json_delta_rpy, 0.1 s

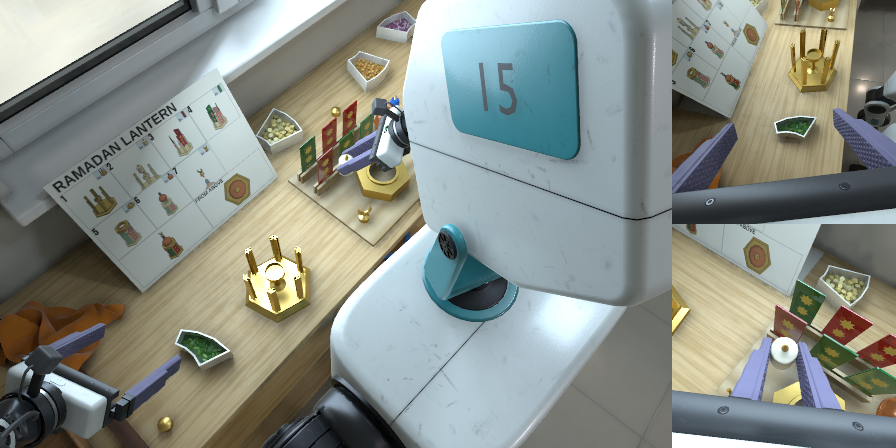R 481 -230 127, 55 33 -77, 52 -85 0, 33. L 384 330 243, 28 -61 -74, -91 -41 0, 128. Base. Camera 18 248 978, 37 -35 -86, -69 -72 0

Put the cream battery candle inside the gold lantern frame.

{"right": {"position": {"x": -0.1, "y": 1.3, "z": 11.1}, "grip": 0.00}}
